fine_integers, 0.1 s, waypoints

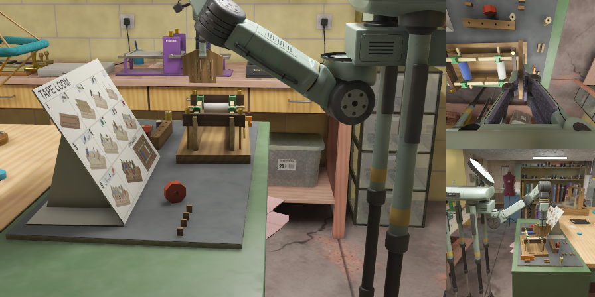R 616 -277 1117, 1 0 -100, 5 -100 0, 6. Base. Camera 400 1306 1306, 9 -95 -29, -100 -10 0
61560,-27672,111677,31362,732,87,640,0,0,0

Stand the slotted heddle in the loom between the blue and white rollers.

59789,-22685,112177,31422,140,2,31,-30,-13,-1
